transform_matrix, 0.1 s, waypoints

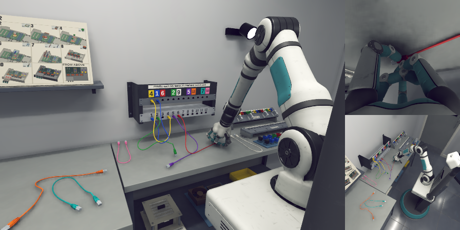R 635 -193 871, 44 -4 -90, 85 33 40, 21, tips 0 -18 132, -14 4 115, 11 15 133, -11 16 133, 21 7 90. Base. Camera -142 447 1308, 87 -40 -27, -41 -91 2
matrix: -0.287 0.853 0.437 0.635 0.942 0.335 -0.035 -0.193 -0.176 0.401 -0.899 0.871; gripper: 0.021; thumb: 0.000 -0.018 0.132; index: -0.014 0.004 0.115; middle: 0.011 0.015 0.133; ring: -0.011 0.016 0.133; little: 0.021 0.007 0.090
base: 0.000 0.000 0.000

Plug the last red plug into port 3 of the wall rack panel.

matrix: -0.287 0.851 0.440 0.642 0.941 0.336 -0.034 -0.190 -0.177 0.404 -0.897 0.870; gripper: 0.022; thumb: 0.000 -0.019 0.133; index: -0.018 0.006 0.108; middle: 0.011 0.016 0.133; little: 0.020 0.006 0.093
